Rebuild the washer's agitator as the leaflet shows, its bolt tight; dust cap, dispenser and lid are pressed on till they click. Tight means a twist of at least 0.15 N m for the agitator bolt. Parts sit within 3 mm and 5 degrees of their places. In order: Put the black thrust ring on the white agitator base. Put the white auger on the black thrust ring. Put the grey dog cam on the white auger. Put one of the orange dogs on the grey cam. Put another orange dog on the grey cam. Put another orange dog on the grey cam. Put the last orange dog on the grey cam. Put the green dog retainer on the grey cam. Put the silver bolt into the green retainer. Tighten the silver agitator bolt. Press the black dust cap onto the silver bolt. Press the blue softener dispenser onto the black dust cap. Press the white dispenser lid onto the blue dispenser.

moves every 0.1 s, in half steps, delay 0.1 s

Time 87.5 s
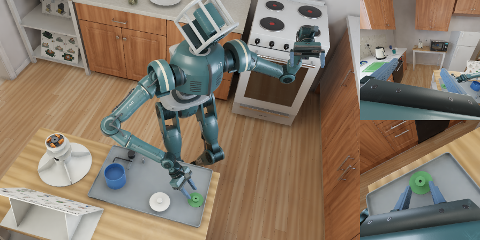C549 R528835424555577466447500415045e433764466 L641703508478508403404517523110e656772576

R522528487
R520526488
R511516491
R504508497
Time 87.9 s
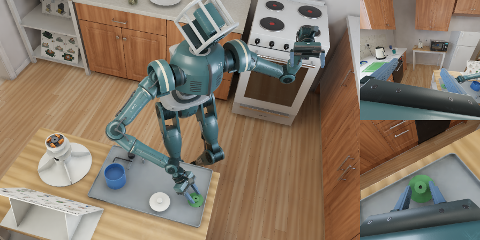C549 R532841421555577466447500415045e438768464 L641703508478508403404517523110e656772576

hold
hold
R500498500500500500477
hold
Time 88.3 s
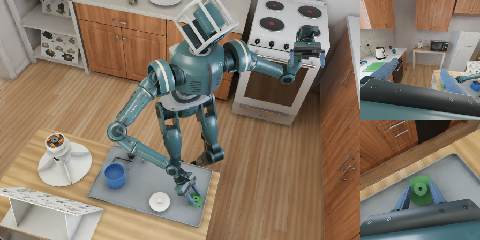C549 R532841421555576466447500415045e438768464 L641703508478508403404517523110e656772576

hold
hold
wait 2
R500498500
R496478497
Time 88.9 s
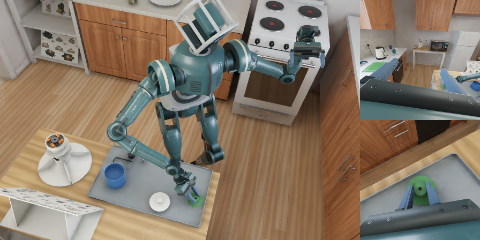C549 R532841421555576466447500415031e438768464 L641703508478508403404517523110e656772576

R491450493500502500500
R472426482500510500500
R452412469500518500500
R437406461500520500500
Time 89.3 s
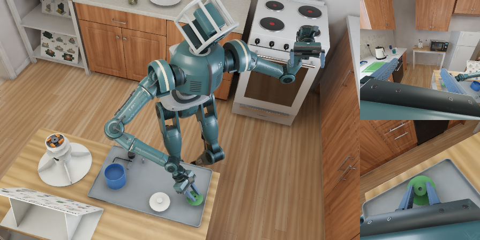C549 R528830419553576463443500418031e432761466 L641703508478508403404517523110e656772576

R433404459500518500500
R431410459500518500500
R429418458500518500500
R436440463500516500500
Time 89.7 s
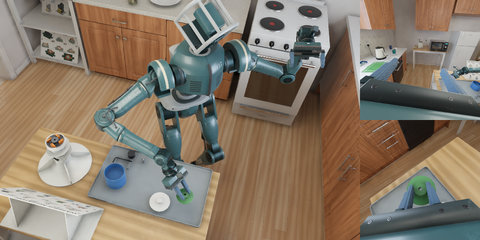C549 R514810411547576456432500427031e423752473 L641703508478508403404517523110e656772576

R448462469500512500500
R470484480500508500500
R487496492
R498500500
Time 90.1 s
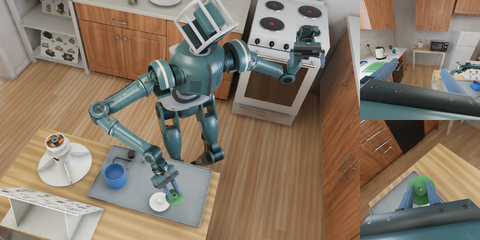C549 R504803405544576453427501432031e420750475 L641703508478508403404517523110e656772576

R500500500
hold
B500499494
B499497483
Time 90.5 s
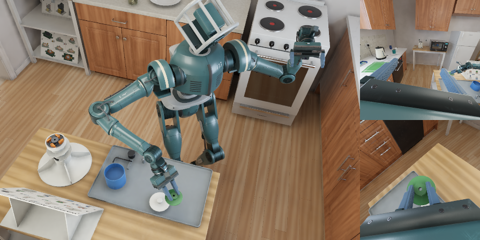C549 R504803405544576453426500433031e420750476 L640703507477508403404517524110e656772575

B498495469
B497493456
B496492445
B495491436
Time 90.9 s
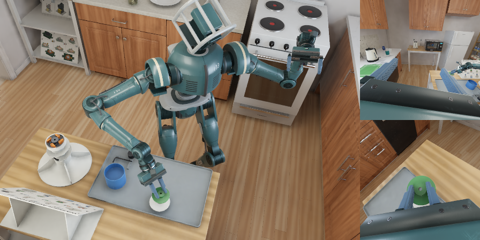C549 R482803409538576448419500442031e408750489 L630703494466508406408517535110e654772560

B495490429
B495489424
B495488421
B495488422
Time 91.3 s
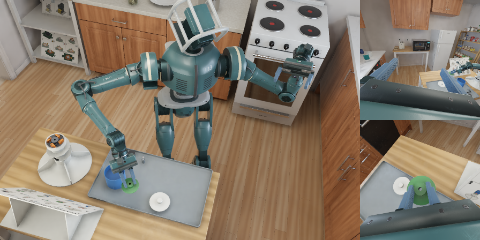C549 R446803422526576441408500461031e390750517 L608703473446508416418517554110e646772532

B495489425
B495490432
B495491439
B496492449
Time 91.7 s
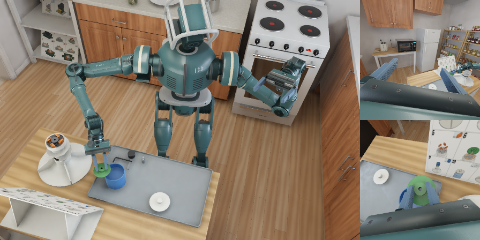C549 R415803442513576437402501480031e379750546 L584703459430508429430517570110e633772509

B498494460
B499496473
B499498486
hold
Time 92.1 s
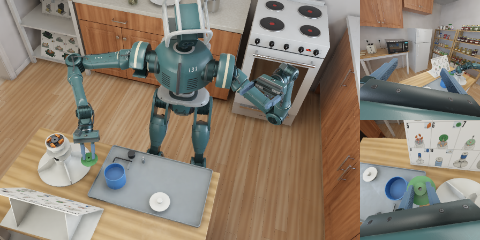C549 R402803452508576436401501489031e377750559 L573703454424508435437517576110e626772500

hold
hold
hold
hold
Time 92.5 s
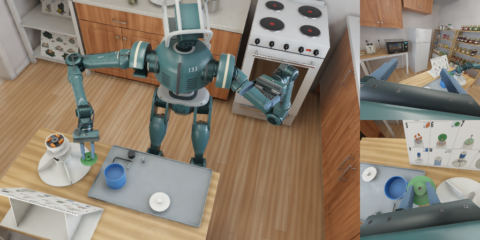C549 R403803452507576436401500489031e377750558 L573703454424508435437517575110e626772500

hold
R489486507500514500500
R476472513500532500500
R456450525500550502500
R441436537500564502500
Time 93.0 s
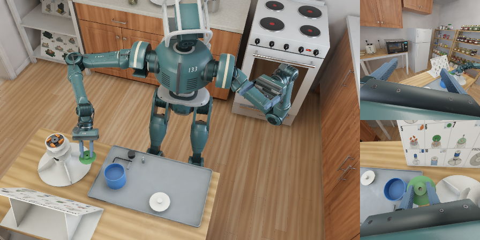C549 R399800454498577436400501504031e376748561 L573703454424508435437517576110e626772500

R432432543500570500500
R431440545500568500500
R442460539502554500500
R458480529502538502500
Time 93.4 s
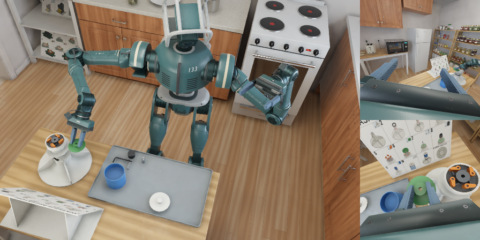C549 R386786463468576444413501550031e376746565 L573703454424508435437517576110e626772500

R476492515500522502500
R491498505500508500500
R500500502
hold
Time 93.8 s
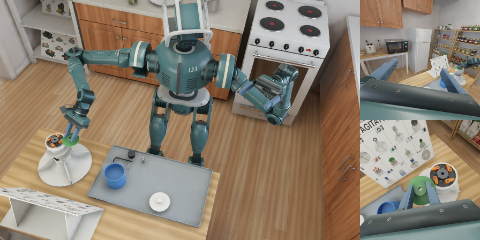C549 R381785466461576449421500561031e376746565 L573703454424508435437517576110e626772500

hold
hold
R471502504
R440502508
R420504512
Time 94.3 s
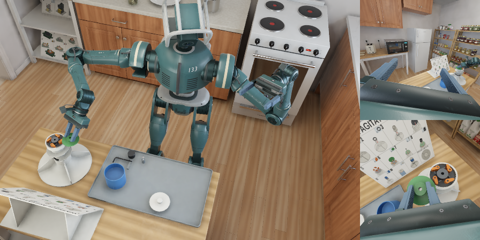C549 R378785467461577449421500561031e377745568 L573703454424508435437517576110e626772500

R418504513
R432510511
R455514506
R479512503
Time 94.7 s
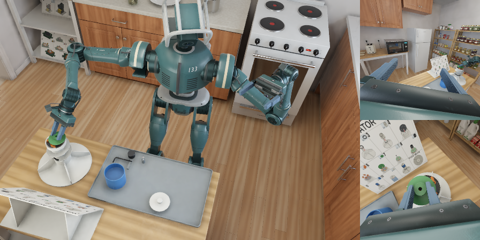C549 R362787469461577449420500561031e377743572 L573703454424508435437517576110e626772500

R494504501
hold
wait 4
R502500498
hold
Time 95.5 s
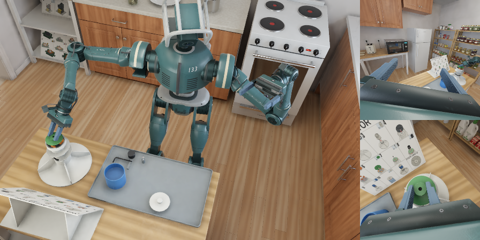C549 R361788469461577449421500561031e377743572 L573703454424508435437517576110e626772500

hold
hold
R498500502
R498502502
R497506504
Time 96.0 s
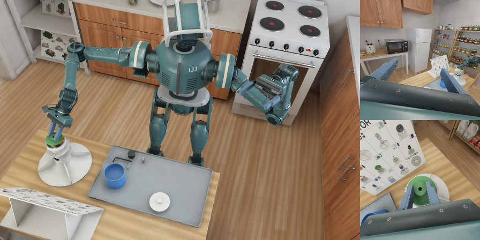C549 R361788469461577449420500561031e377743572 L573703454424508435437517576110e626772500

R500510502
R500512500
R500512500
hold
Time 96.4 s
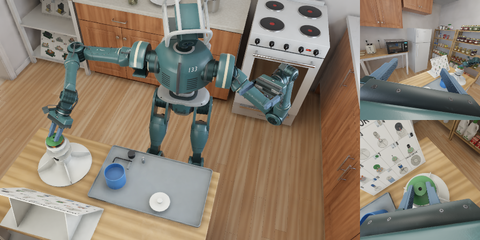C549 R361789469461576448421501561031e377743572 L573703454424508435437517576110e626772500

R500500500
hold
hold
hold
